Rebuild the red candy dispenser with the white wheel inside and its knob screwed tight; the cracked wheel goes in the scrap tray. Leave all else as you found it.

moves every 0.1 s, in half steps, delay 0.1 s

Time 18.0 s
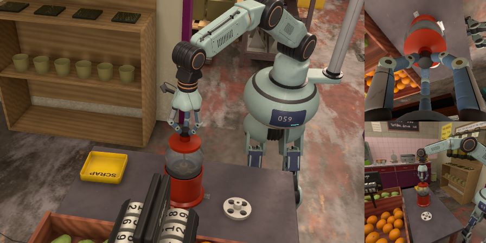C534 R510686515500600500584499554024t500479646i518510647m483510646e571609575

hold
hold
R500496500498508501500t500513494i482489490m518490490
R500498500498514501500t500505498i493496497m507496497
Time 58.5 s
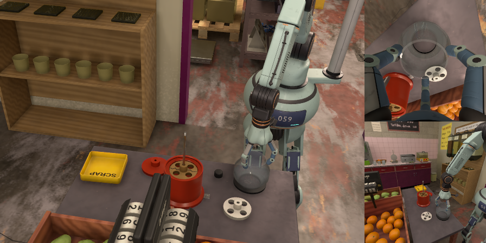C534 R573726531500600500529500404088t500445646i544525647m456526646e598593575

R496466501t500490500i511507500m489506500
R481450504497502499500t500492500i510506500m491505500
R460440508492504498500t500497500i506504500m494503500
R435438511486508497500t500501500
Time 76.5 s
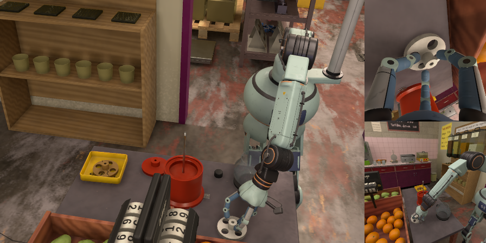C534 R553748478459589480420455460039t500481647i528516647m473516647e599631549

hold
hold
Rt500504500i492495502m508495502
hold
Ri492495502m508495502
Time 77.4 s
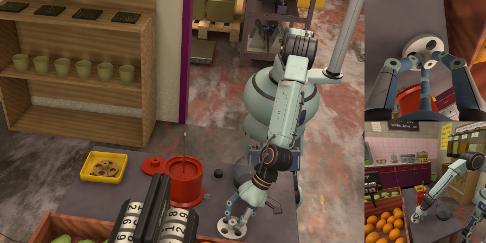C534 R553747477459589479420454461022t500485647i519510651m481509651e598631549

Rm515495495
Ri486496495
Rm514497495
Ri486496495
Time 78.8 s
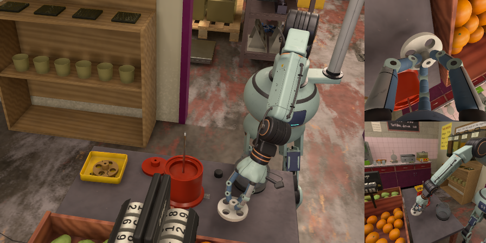C534 R550721480464589472430454445021t500484647i519507651m482507651e597608561

R463408535503464501500
R458412538503462501500
R455416541502462499500
R452418543502462499500
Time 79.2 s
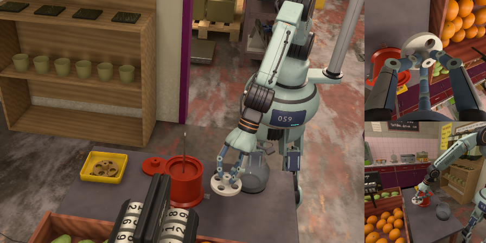C534 R543704487472589465445455430021t500484647i519507652m482507651e594597571

R450422547500462500500
R448424548500462500500
R443428551502462499500
R440432554502462499500
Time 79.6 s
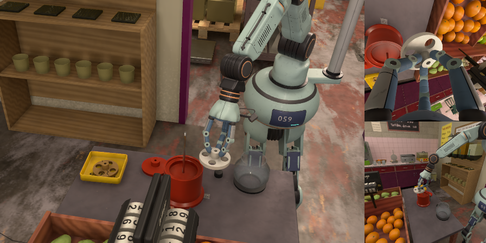C534 R531685498484589458469455416021t500484647i519507652m482506651e589588585

R436438556500462500500
R436446559501464502500
R439460556501468502500
R443478551500472500500
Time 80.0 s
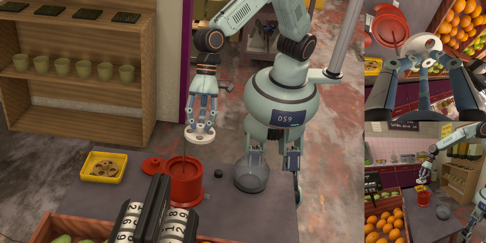C534 R518672511496589455492455411021t500484647i519507652m482506651e582587592

R455502541500482500500
R470522528500490500500
R486530515
R495528503
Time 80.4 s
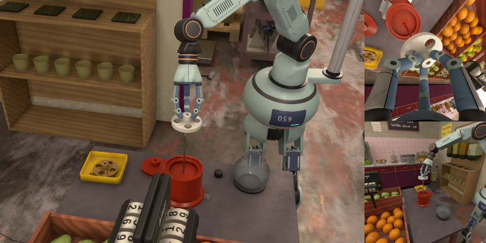C534 R510673519502589455504455411021t500484647i519507651m482506651e576590593

R500518500
hold
hold
hold
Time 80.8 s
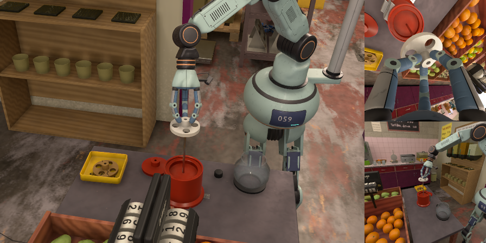C534 R510677519502589455503455411021t500484647i519507651m482506651e576590593

R501502497
R503504493
R503506493
R501508497
R500510500
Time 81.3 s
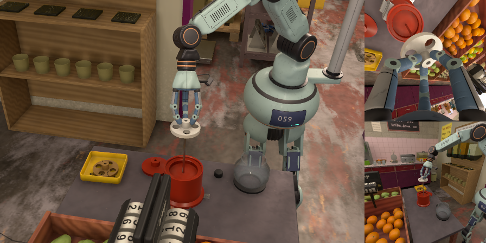C534 R510678518502589455503455411021t500484647i519507651m482506651e575591592

R500510500
R500510500
R500510500
R500508500
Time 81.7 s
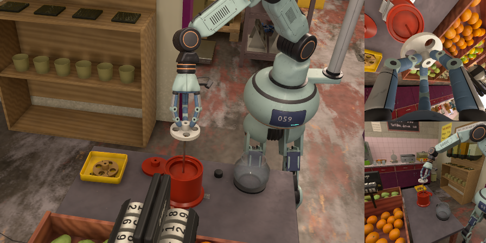C534 R510680518502589455503455411021t500484647i519507651m482506651e575592591

hold
hold
hold
R500518500
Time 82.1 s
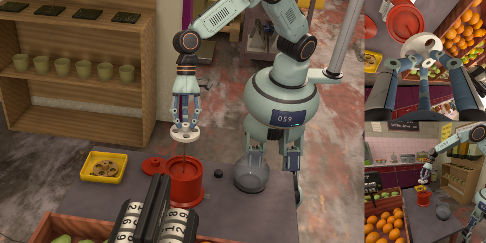C534 R510681518502589455503455411021t500484647i519507651m482506651e575592591

R500540500
R502566499
R500586500
R500598500
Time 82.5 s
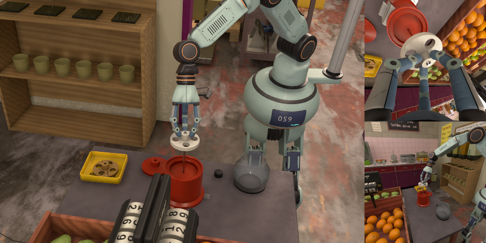C534 R510694518502589455503455411021t500484647i519507651m482506651e571596588

R500600500
R500588500
R500572500
R500550500
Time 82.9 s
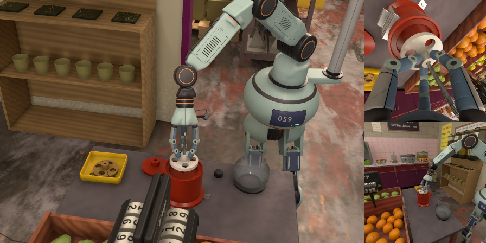C534 R510714518502589455503455411021t500484647i519507651m482506651e566605584

R502534499
R502524499
R500516500
R500508500
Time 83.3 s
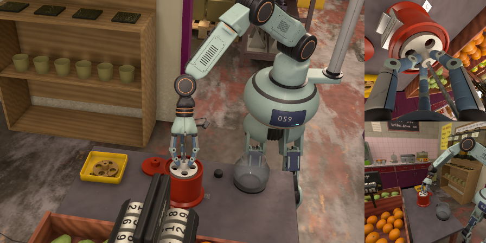C534 R510720518502589455503455411021t500484647i519507651m482506651e564608582

hold
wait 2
R500502500
R500506500
R500510500
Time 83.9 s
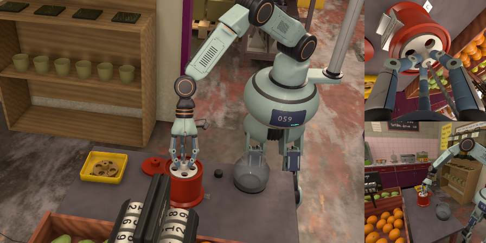C534 R510721518501589455503455411021t500484647i519507651m482506651e564608582

R500510500
R500508500
R501508497
R501510497500498500500
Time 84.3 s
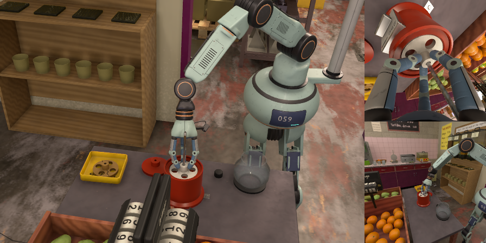C534 R510722518501589455503455411021t500484647i519507651m482506651e563609582

R500498500500500500500
hold
Rt500501499
hold
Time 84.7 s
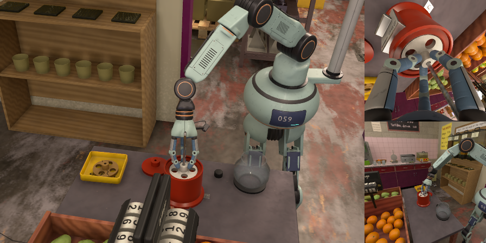C534 R510722518501589455503455411021t500484647i519507652m482506651e563609582

Rt500502498
hold
R500500500500498500500t500495499i510506500m491506500
Rt500492500i508506499m492506499
Rt500491501
Rt500498501i506505498m492506498
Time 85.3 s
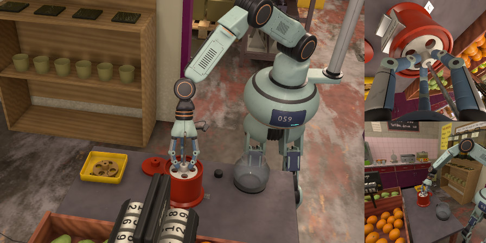C534 R510722518502589455504455411033t500479646i525511651m476510650e563609582

Rt500502501i503503498m496505499
Rt500504500i501502497m498504498
Rt500503500
Ri500501498
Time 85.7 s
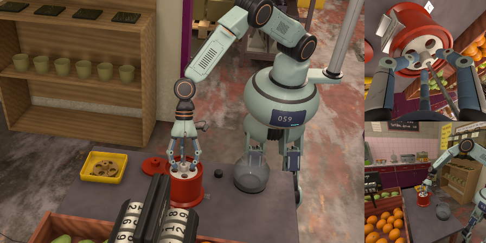C534 R510722518502589455504455411040t500479647i528515649m472515648e563609582

Rm500501499
hold
Ri500501500
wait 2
R500486510t500483500i504502500m496502500
R499468520t500471500i514508500m486508500
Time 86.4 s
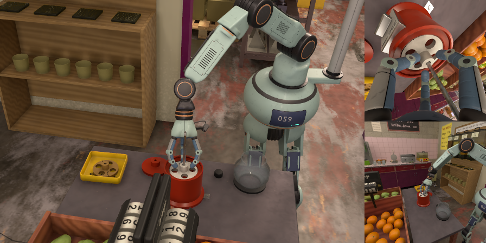C534 R510721518502589455504455411042t500478647i528516647m472516647e564608582

R498446536t500463500i524514500m476514500
R500432546502500499500t500472500i522513500m478513500
R513430547507498500500
R528436544511494502500
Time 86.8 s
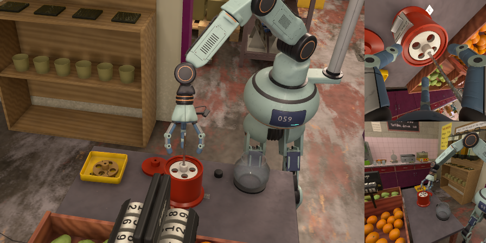C534 R511708527502590457505457410102t500440647i551530647m449530647e569598589

R552450537516492501500
R575462528519490504500
R593478519519488504500
R600492511521488502500
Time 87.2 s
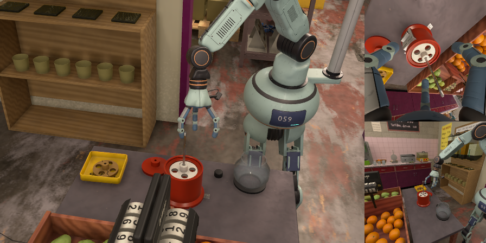C534 R526699534502595468512468406106t500439647i553531647m447531647e581587593

R603504505521488502500
R603512497521488502500
R601520496521490502500
R599528492519490504500
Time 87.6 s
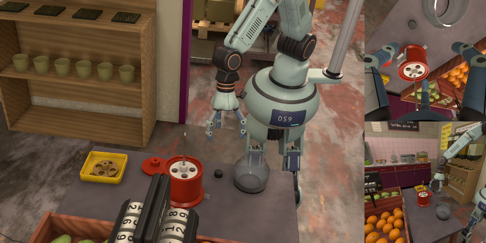C534 R548702534502599483520483404106t500439647i553531647m447531647e593583591

R598536491519488504500
R592542490519488504500
R576546491516492501500
R558546492513494501500
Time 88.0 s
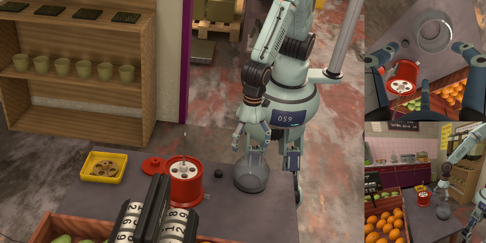C534 R568711532500600497528497404106t500439647i553531647m447531647e599585585

R531540496
R513532498502498499500
R503518501
hold
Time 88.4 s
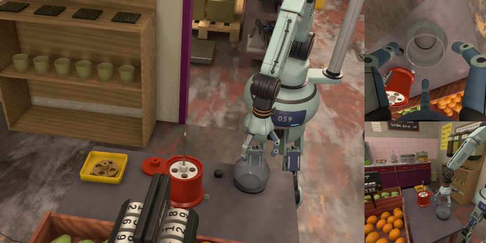C534 R572717532500600500530500405106t500439647i553531647m447531647e600588580

hold
R500500500
R500502500
R500514500
R501526502
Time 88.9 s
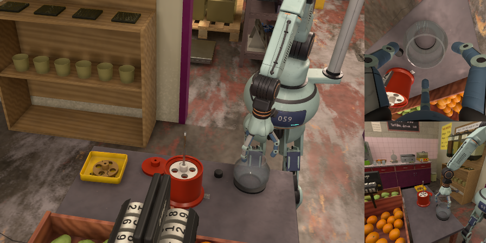C534 R572719532500600500530500405106t500439647i553531647m447531647e599588579

R500532500
R500530500
R500524500
R500516500
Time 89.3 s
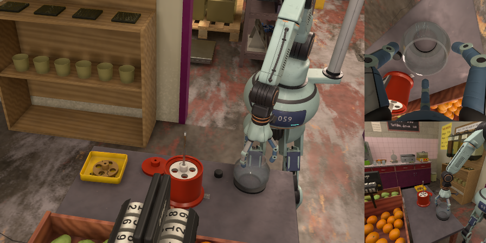C534 R572725532500600500530500405106t500439647i553531647m447531647e598592576

R500508500
hold
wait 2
Rt500506500i497498500m503498500
hold
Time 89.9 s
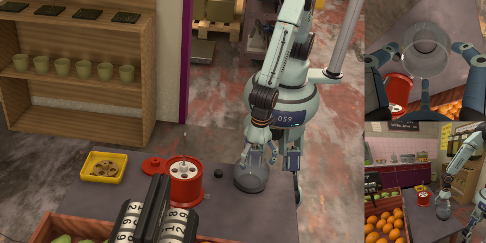C534 R572726532500600500530500405105t500440647i553531647m447531647e597592575

Ri497498500m503498500
Ri497498500m504498500
Ri496498500m504498500
Rt500496500m504498500
Ri496498500m504498500
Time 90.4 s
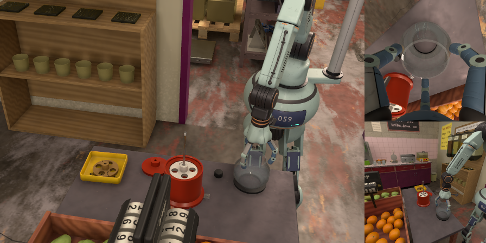C534 R572726532500600500530500405095t500444647i548528647m452528647e597592575

Ri496498500m504498500
Ri496498500m504498500
Ri496498500m504497500
Rt500504500i498499500m502499500
Rt500511499i490494499m510494499
Rt500519498i480488496m520489496
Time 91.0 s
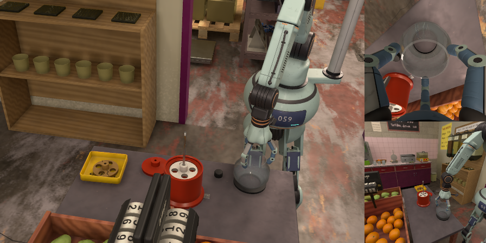C534 R572726532500600500530500405089t500445647i545526647m456525647e597592575

Rt500522497i473485493m527485493
hold
Rt500518498i474486494
R500488500
R500472500
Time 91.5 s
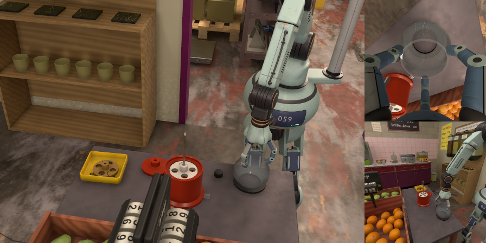C534 R572725532500600500530500405084t500448646i543524646m457524646e598592576

R498446501
R494420499
R486404497
R477400494
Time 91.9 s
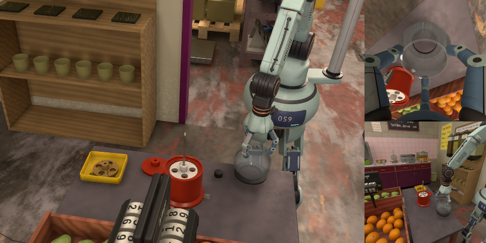C534 R571710532500600500530500405084t500448646i543524646m457524646e601585584

R467402491
R458404488501502502500
R452406487
R447410486
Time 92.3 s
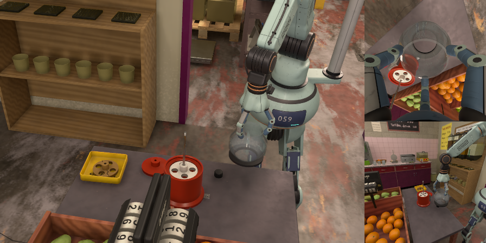C534 R562689529500600500529500404084t500448646i543524646m457524646e602580591

R441414485
R434418482
R431422482
R429428481
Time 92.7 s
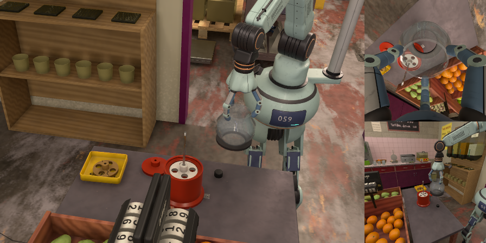C534 R548670526500600500530500404084t500448646i543524646m457524646e598581592

R425432479
R421436477
R416444477
R413452475
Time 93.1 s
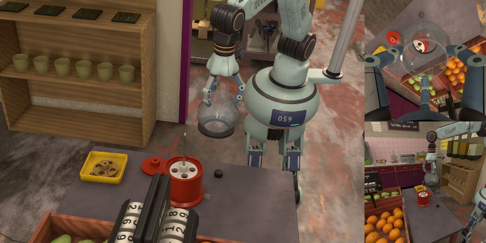C534 R531656521500600500530500405084t500448646i543524646m457524646e587588586

R414470474
R419488478
R436514481
R454538486m526488494
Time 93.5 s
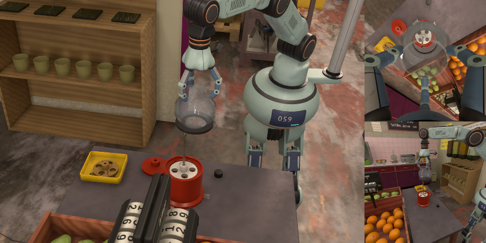C534 R514654517500600500530500405084t500448646i543524646m457524646e573603578

R474564491
R489584495
R498596497
R499602498
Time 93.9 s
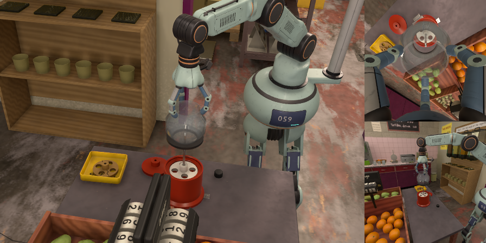C534 R510672515500600500530500405084t500448646i543524646m458524646e571607577

R500596500
R502584499
R502562499
R500544500
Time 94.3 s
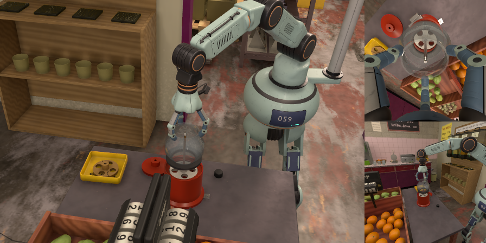C534 R510690515500600500530500405084t500448646i543524646m458524646e570609575

R500524500
R500510500
hold
hold
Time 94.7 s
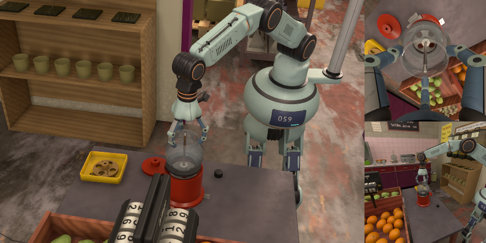C534 R510694515500600500530500404084t500448646i543524646m458524646e570610575

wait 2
R501500502
R503504501
R502506499
R502506499
R500508500
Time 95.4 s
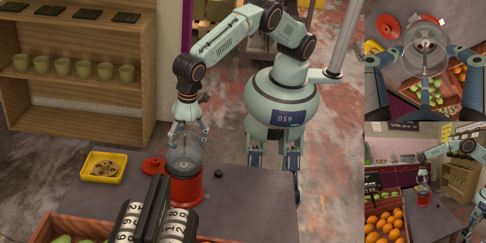C534 R510695515500600500530500404084t500448646i543524646m458524646e570610574

R500508500
R500508500i473487494
R500508500
R500508500
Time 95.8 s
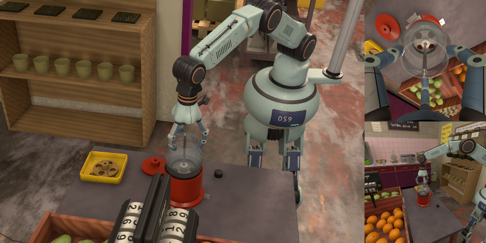C534 R510697515500600500530500404084t500448646i543525646m458524646e570611574

R500508500
R501506502
R500498500
R500498500
hold
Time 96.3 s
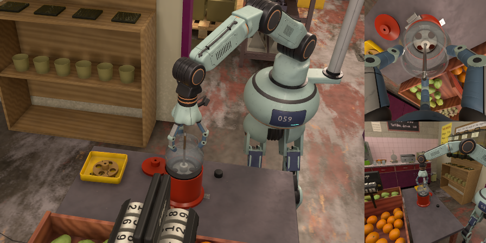C534 R510698515500600500530500404084t500448646i543525646m457524646e570612574

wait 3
Rt500515498i477488495m523489495
Rt500506500i490495499m510495499
R500496500t500499500i501500500m499500500
R500492500t500497500i502501500m498501500
R500480500t500496500i504502500m496502500
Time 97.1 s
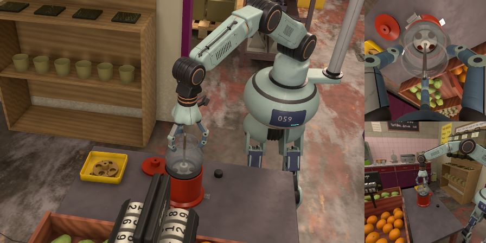C534 R510697515500600500530500404088t500446647i545526646m456525646e570611574

R501466502t500494500i505503500m494504500
R496454505t500497500
R489450512500498500500
R477462530500492500500t500501500i501501500m499501500
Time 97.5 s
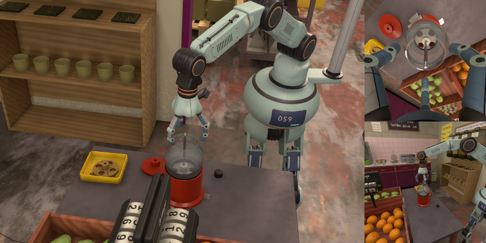C534 R509688517500600500530500405098t500442647i550528647m450528647e570608576

R462480548502488499500
R448502565502482499500
R441526572500480500500
R441544572500478500500
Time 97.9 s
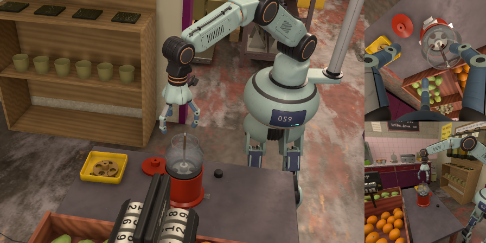C534 R501687528500600500540500408098t500443647i550529647m450529647e567607580

R446558566500478500500
R454570556500478500500
R459582550500478500500
R467588540501478502500
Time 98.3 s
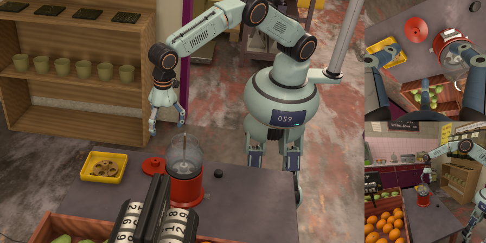C534 R489703543501600500556499417098t500443647i550529647m450529647e558611586

R474596533501478502500
R481598522500478500500
R487600513500478500500
R495590506500482500500
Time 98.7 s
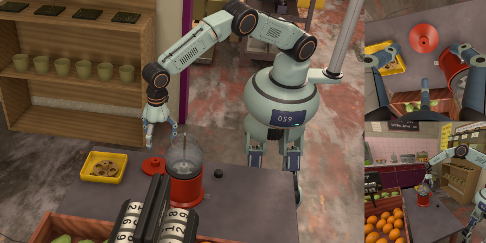C534 R485724548501600500569500428098t500443647i550529647m450529647e552622585

R498576501500488500500
R500554500
R502536499499498503500
R502518499
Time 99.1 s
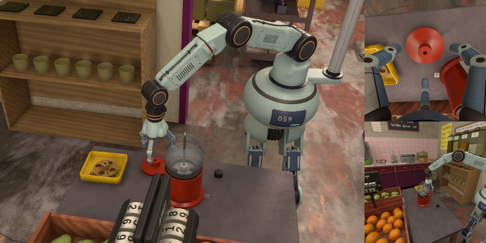C534 R484737549500600500574500432098t500443647i550529647m450529647e549629584

hold
hold
hold
R498512501t500512500i490494500m510494500
R498524501m511494500
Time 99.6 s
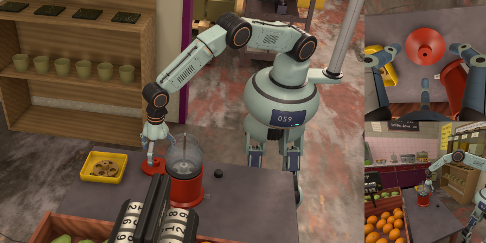C534 R484738549500600500574500432098t500443647i550529647m450529647e549629584

R498530501i490494500m510494500
R500530500t500510500i490494500m510494500
R500524500t500511500i490494500m510494500
R500516500t500511500i490494500m510494500
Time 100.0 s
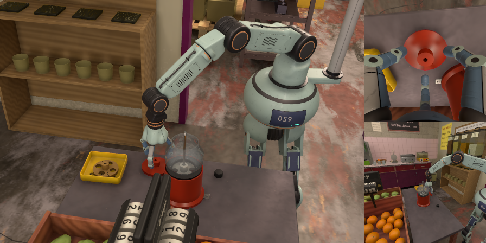C534 R484744549500600500574500432069t500458647i537521647m463521647e548634583

R500508500t500505499i493496499m507496499
Rt500503500i496498500m504498500
Rt500507499i492496498m508495498
Rt500500501i499500500m501500500
